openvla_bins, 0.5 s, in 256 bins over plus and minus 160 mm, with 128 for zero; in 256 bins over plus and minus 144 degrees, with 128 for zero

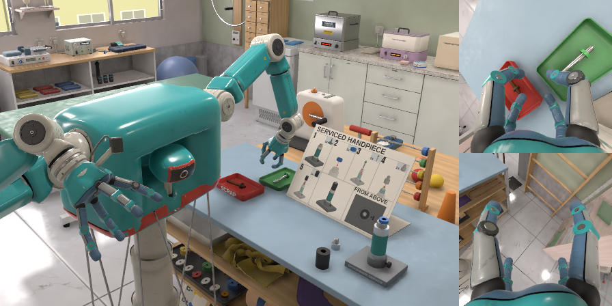R -174 121 795, 71 71 -2, -59 58 -56, 126, tips 0 -73 123, 72 0 123, 0 72 123, -72 0 123. L 158 26 1864, -33 63 70, 78 -24 58, 50, tips 0 32 123, 32 0 123, 0 -32 123, -31 0 123. Base. Camera 869, 0 -92 -39

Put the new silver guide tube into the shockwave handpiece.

128 128 128 128 128 128 255 128 128 128 128 128 128 128 128 128 128 128 128 170 117 156 112 148 133 101 128 128 128 128 128 128 128 128 128 128 128 128 128 128 128
